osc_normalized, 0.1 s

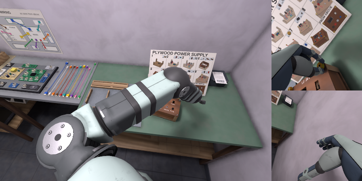R 331 -455 549, 0 0 -100, 100 0 0, 81, tips 13 -10 103, 18 89 104, 3 90 105, -11 90 102. L 637 157 96, 0 0 -100, -84 -55 0, 0, tips 6 -29 105, 22 -46 105, 5 -38 59, -9 -35 51. Base. Head 43 52. Camera 108 49 765, 45 42 -79, 69 -73 0

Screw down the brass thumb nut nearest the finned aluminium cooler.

[0.000, 0.000, 0.000, 0.000, 0.000, 0.000, -1.00, 0.000, 0.000, 0.000, 0.000, 0.000, 0.000, 0.000, 0.000, 0.000, 0.000, 0.000, 0.000, 0.000, 0.000, -0.002, 0.000, 0.000, 0.000, 0.95, -0.014, 0.012, -0.005, 0.010, -0.009, 0.000, 0.000, 0.000, 0.000, 0.000, 0.000, 0.000, 0.000, 0.000, 0.000, 0.000, 0.000]
